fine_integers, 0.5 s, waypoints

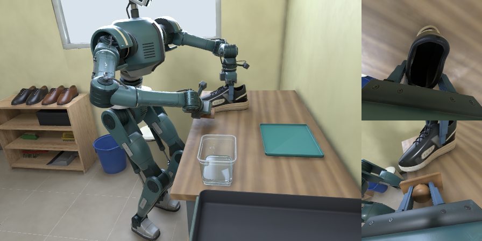R 395 -91 64, -17 81 -56, 98 18 -4, 37. L 442 126 74, -1 1 -100, 51 -86 -1, 70. Base. Camera 853 -1054 517, -46 78 -42, 87 48 -7
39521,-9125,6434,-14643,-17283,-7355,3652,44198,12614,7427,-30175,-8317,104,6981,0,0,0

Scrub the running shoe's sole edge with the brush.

39560,-9104,6460,-14648,-17269,-7369,0,44190,12597,7438,-30204,-8320,74,6064,-7,-4,-1
